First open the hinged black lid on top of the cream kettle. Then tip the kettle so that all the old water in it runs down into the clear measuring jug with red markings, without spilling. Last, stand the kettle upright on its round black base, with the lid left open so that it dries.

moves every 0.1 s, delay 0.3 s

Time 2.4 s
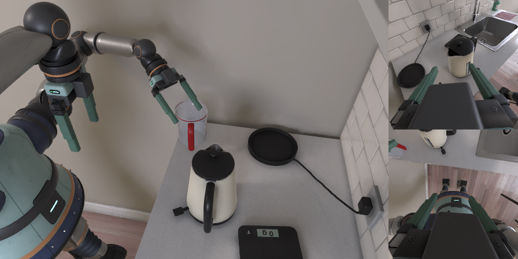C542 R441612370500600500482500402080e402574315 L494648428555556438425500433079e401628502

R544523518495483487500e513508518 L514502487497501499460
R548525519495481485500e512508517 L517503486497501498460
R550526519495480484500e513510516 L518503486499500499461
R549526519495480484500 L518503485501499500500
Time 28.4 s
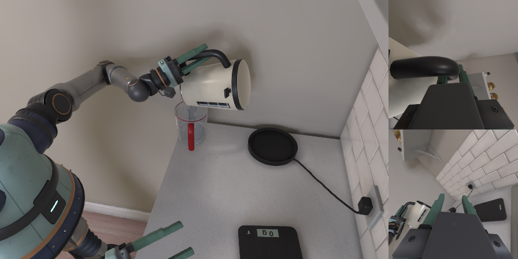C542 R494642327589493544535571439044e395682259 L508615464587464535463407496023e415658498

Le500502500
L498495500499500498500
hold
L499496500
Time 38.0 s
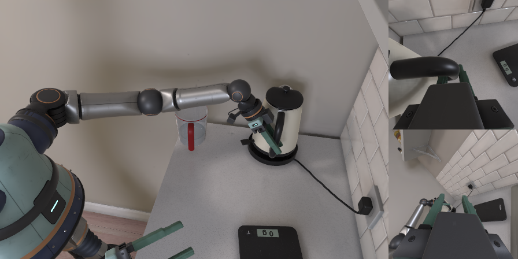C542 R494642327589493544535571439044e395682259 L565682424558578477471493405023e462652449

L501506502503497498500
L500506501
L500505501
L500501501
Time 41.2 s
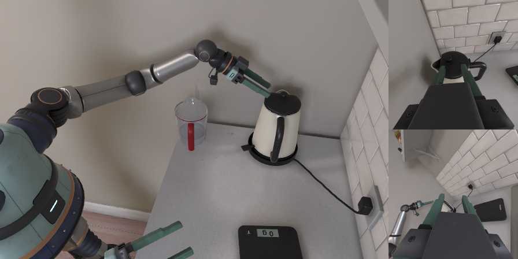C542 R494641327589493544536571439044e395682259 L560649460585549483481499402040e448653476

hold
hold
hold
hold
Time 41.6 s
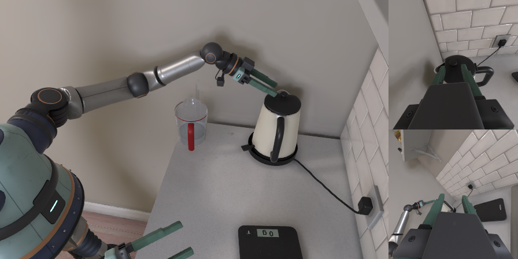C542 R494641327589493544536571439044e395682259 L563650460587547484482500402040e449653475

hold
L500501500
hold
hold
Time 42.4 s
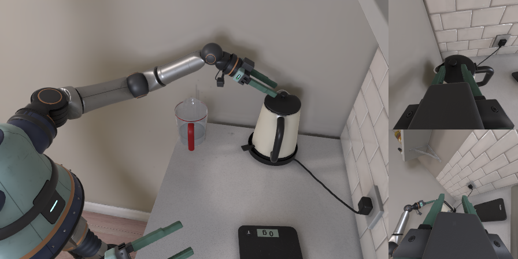C542 R494641327589493544536571439044e395682259 L563650460587547484482500402040e448654475

L518510497
L516508497
L511506497
L505503499
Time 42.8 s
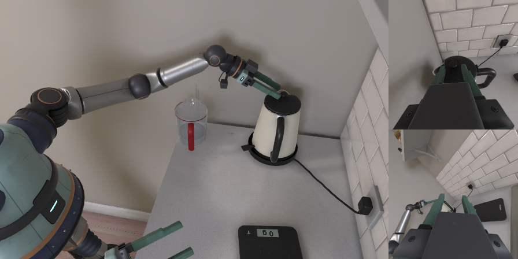C542 R494641327589493544536571439044e395682259 L568653460587547484482500402040e452653470

L502501500
hold
L500500500500500500497
hold
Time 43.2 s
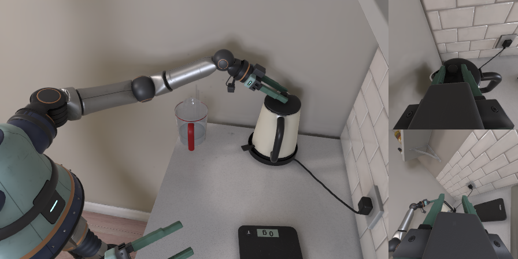C542 R494641327589493544536571439044e395682259 L572655459587547484482500402040e454652467

hold
L500500500500500500497
hold
L500500500500500500497
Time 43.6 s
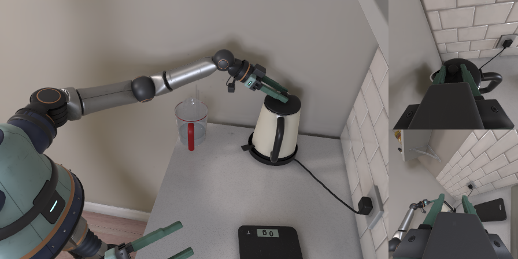C542 R494641327589493544536571439044e395682259 L572655459587547484482500402037e454652467

hold
L500500500500500500497
hold
L500500500500500500497
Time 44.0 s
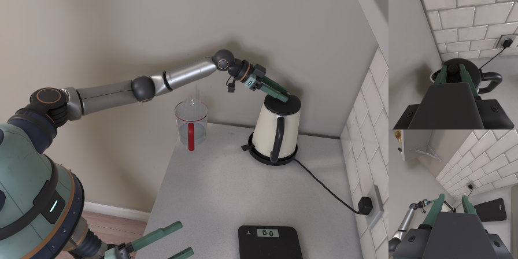C542 R494641327589493544536571439044e395682259 L572655459587547484482500402031e454652467

hold
L500500500500500500497
hold
L500500499500500500497
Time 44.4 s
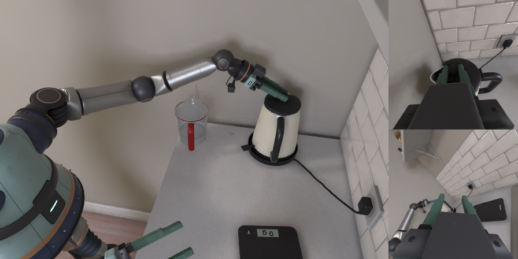C542 R494641327589493544536571439044e395682259 L572655459587547484482500402025e454652467

hold
hold
hold
L500498499503500499500
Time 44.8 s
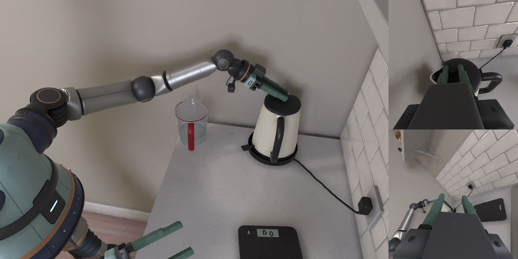C542 R494641327589493544536571439044e395682259 L572655459587547484482500402023e454652467

L500496499506500498500
L499493498511500497500
L499490496515500496500
L499490495517500496500
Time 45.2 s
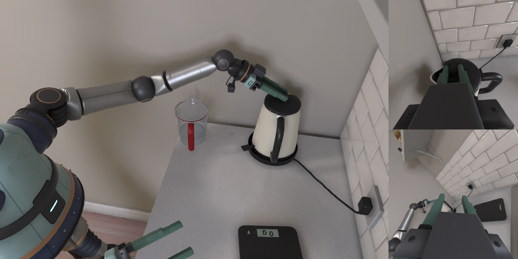C542 R494641327589493544536571439044e395682259 L572654459587547486482503402023e454652468

L499489495518500496500
L498490494518500496500
L498490494517500495500
L498491493517500495500
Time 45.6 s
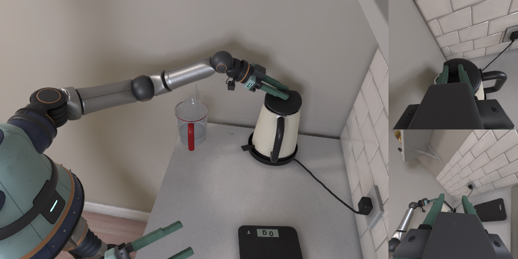C542 R494641327589493544536571439044e395682259 L572650457589545496483527405023e454651468

L498491492518500495500
L498492491518501496500
L498493490518501496500
L497494490517500496500e500499500
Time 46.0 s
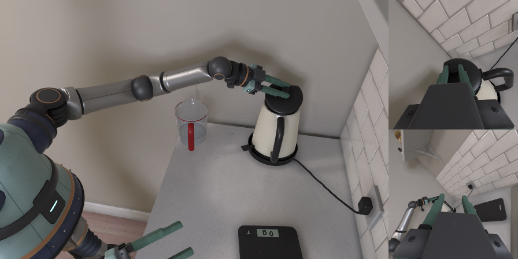C542 R494641327589493544536571439044e395682259 L571646454592538508486552416023e454652468

L497494490517500496500e500499500
L497495489517500496500e501501498
L497496488518500495500e501502498
L497497488518500495500
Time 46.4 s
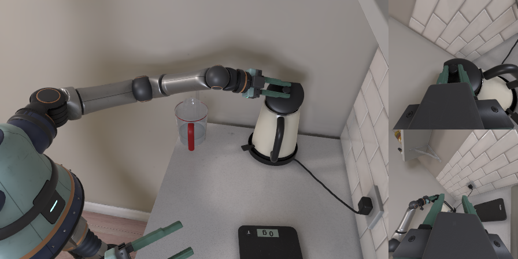C542 R494641327589493544536571439044e395682259 L570643450594529517489574434023e455651467

L497497488517500496500
L497498488517501496500
L497499489516501496500
L498499492512500497500
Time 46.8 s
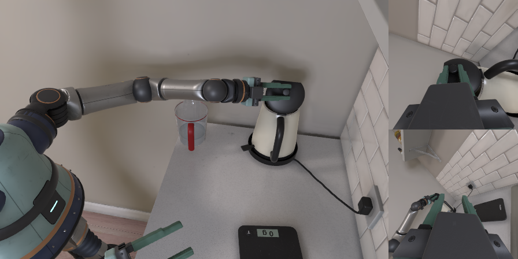C542 R494641327589493544536571439044e395682259 L569642445596517524495590457023e455652466

L499500495507500499500
L499500497503500499500
hold
hold
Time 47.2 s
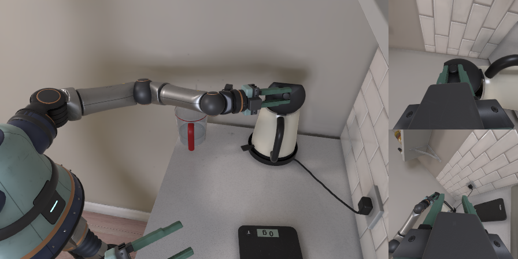C542 R494641327589493544536571439044e395682259 L568641440596507526499597477023e455653465

hold
L499500498502500500500
L499500497504500499521
hold
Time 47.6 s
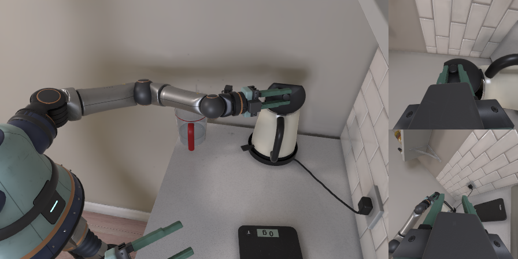C542 R494641327589493544536571439044e395682259 L568641440596506526499598479023e455654465

hold
hold
hold
hold
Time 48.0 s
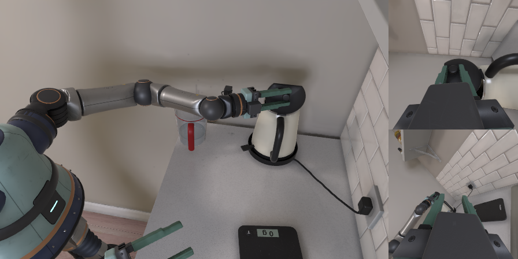C542 R494641327589493544536571439044e395682259 L568641439596504526500599483037e455654465

L499500500
L494500497
L486499493
L474497487
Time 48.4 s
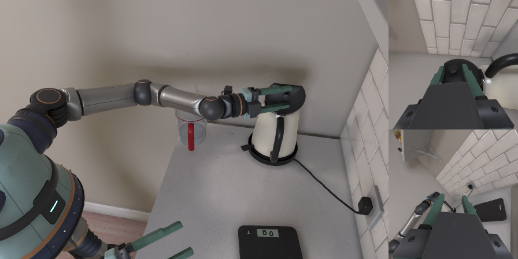C542 R494641327589493544536571439044e395682259 L568641439596505526500598483044e455654465

L464496482
L460495481
L461495482e497498505
L470497486
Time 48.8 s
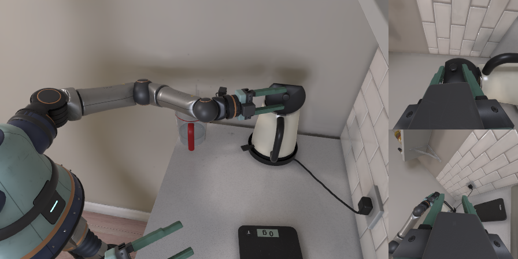C542 R494641327589493544536571439044e395682259 L560641435596505526500598483044e453655468

L481497491
L491499496
hold
hold
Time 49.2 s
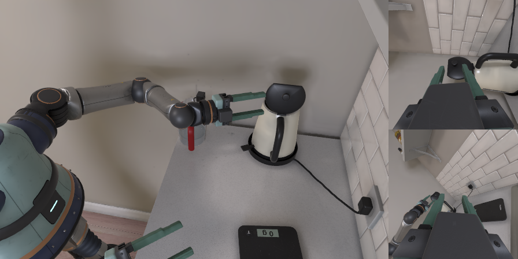C542 R494641327589493544536571439044e395682259 L545638427596505526500599483044e452655470

hold
hold
hold
hold
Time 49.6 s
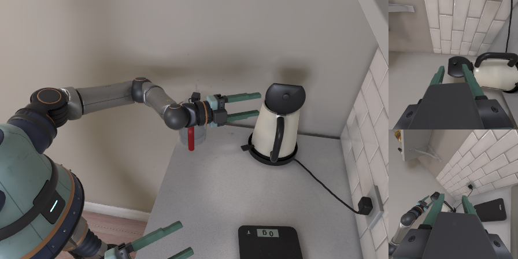C542 R494641327589493544536571439044e395682259 L544638427596505526500599483044e452655470

hold
hold
hold
hold
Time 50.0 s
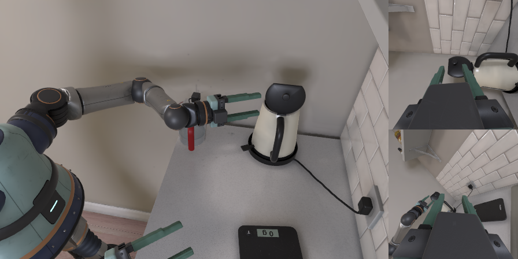C542 R494641327589493544536571439044e395682259 L544638427596505526500599483044e452655470

hold
hold
hold
hold
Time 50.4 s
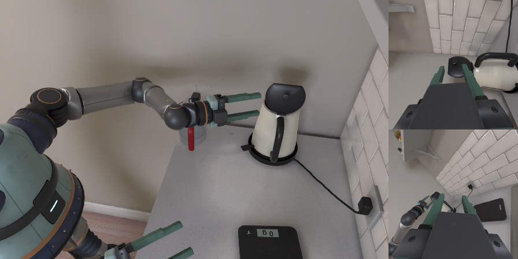C542 R494641327589493544536571439044e395682259 L544638427596505526500599483044e452655470

hold
hold
hold
hold
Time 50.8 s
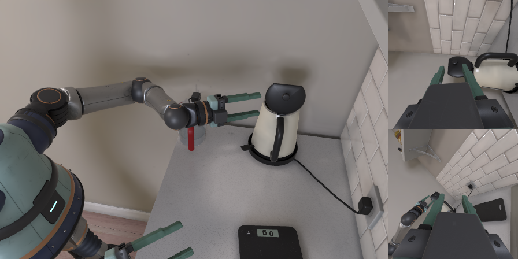C542 R494641327589493544536571439044e395682259 L544638427596505526500599483044e452655470

done
